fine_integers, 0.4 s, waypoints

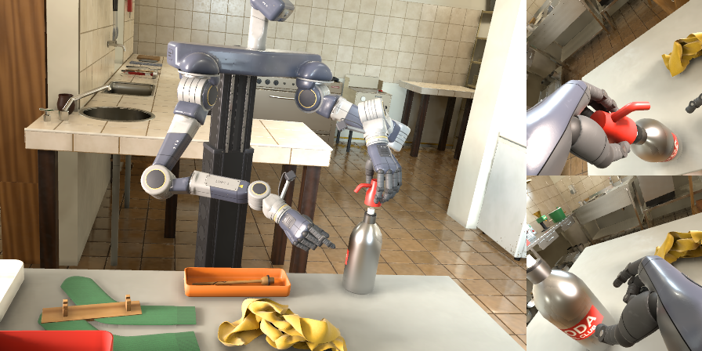R 521 41 140, 35 82 -45, 93 -37 6, 40, tips 15 9 124, 15 84 125, 6 44 74, -10 40 66, -21 39 60. L 563 138 282, -1 1 -100, -98 17 1, 37, tips 15 -19 124, 21 -71 125, 4 -71 125, -12 -64 121, -28 -66 110. Base. Camera 1572 -754 703, -84 46 -29, 44 89 11
52055,4089,13968,-18736,-13197,-12024,4018,1538,891,12401,1537,8433,12489,610,4385,7431,-972,4015,6581,-2115,3919,5980,56326,13840,28163,20194,-24059,-165,3684,1480,-1924,12423,2112,-7123,12531,362,-7093,12525,-1250,-6443,12147,-2774,-6621,10958,0,0,0

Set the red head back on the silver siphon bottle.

52003,3664,12720,-18150,-12247,-12256,4077,1534,881,12398,1552,8409,12487,611,4386,7442,-978,4058,6540,-2176,3907,5913,56315,13869,28190,20190,-24058,-167,2168,1695,-4814,11629,2051,-5298,12047,406,-5993,12098,-1251,-6438,12150,-2766,-6607,10956,-3,-9,1
